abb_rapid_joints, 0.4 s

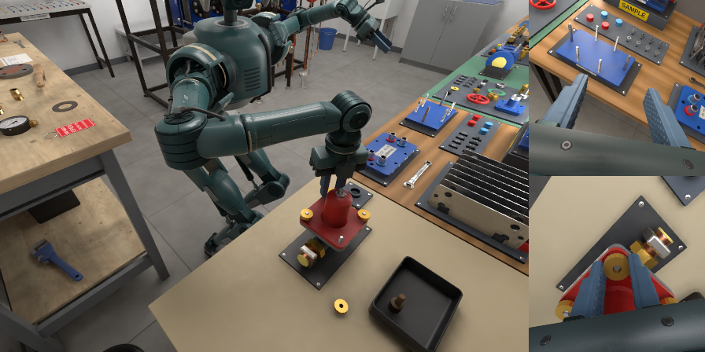R joints 101 60 -95 102 -83 93 -85, 458 -298 901, 1 1 -100, 80 60 1, 25. L joints 122 93 -99 128 -111 64 40, 464 382 1046, 84 0 -55, 0 -100 -1, 60. Torso joints 282. Base. Camera 503 -777 1354, -31 67 -67, 90 43 1
T_ROB_R: MoveAbsJ [101.4,59.6,-95.3,101.9,-83.3,92.6,-84.5], vmax, fine, tool0;
T_ROB_R: g_MoveTo 25.3;
T_ROB_L: MoveAbsJ [122.4,92.5,-98.8,128.3,-111.4,64.0,40.5], vmax, fine, tool0;
T_ROB_L: g_MoveTo 60.2;
Set_torso [281.6];
Set_base [0.0,0.0,0.0];

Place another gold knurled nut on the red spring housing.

T_ROB_R: MoveAbsJ [101.8,60.0,-95.7,102.1,-83.1,92.2,-30.9], vmax, fine, tool0;
T_ROB_R: g_MoveTo 0.0;
T_ROB_L: MoveAbsJ [122.5,92.4,-98.6,128.2,-111.2,64.2,40.5], vmax, fine, tool0;
Set_torso [280.8];
Set_base [0.0,0.1,0.0];
